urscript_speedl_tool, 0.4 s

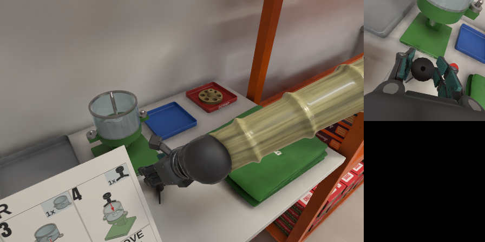R -76 478 396, -50 71 50, 71 0 71, 52. Base. Camera 558, -1 63 78, 100 2 0

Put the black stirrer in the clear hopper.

speedl(in_tool([0.012, 0.001, -0.012, 0.00, 0.00, 0.00]), a=5)
rq_move(162)
set_base([0.000, 0.000, 0.000])
